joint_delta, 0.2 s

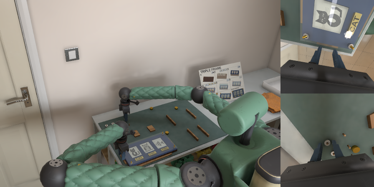R joints 88 4 -95 61 -89 84 -18, 925 154 35, 0 0 -100, -96 27 0, 33. L joints 112 68 -123 129 88 -75 -31, 586 338 49, 0 0 -100, -100 1 0, 36. Torso joints 499. Base. Camera -443 774 1188, 74 -40 -53, -47 -88 1

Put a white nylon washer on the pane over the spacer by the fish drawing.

R496499498499497496500500 B500500500
